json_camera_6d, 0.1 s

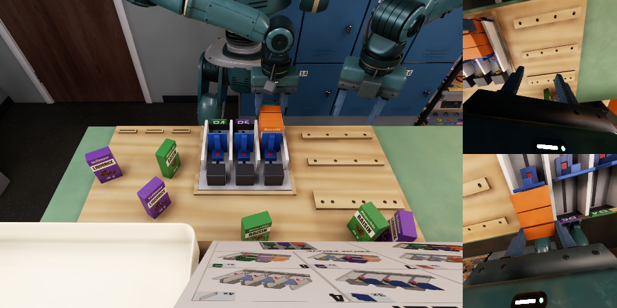R 106 -121 733, 2 65 76, -100 0 2, 55. L 275 -89 601, 1 64 77, 93 28 -25, 62. Base. Camera 1447, -1 -65 -76
{"right": {"position": [0.106, -0.121, 0.733], "rotation": [-0.015, 0.764, -0.645, -1.000, 0.000, 0.022], "gripper": 0.055}, "left": {"position": [0.275, -0.089, 0.601], "rotation": [0.379, -0.714, 0.589, 0.925, 0.283, -0.252], "gripper": 0.062}, "base": [0.000, 0.000, 0.000]}

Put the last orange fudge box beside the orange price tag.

{"right": {"position": [0.106, -0.120, 0.733], "rotation": [-0.014, 0.764, -0.646, -1.000, 0.000, 0.023], "gripper": 0.049}, "left": {"position": [0.277, -0.085, 0.599], "rotation": [0.375, -0.706, 0.600, 0.927, 0.279, -0.251], "gripper": 0.062}, "base": [0.000, 0.000, 0.000]}
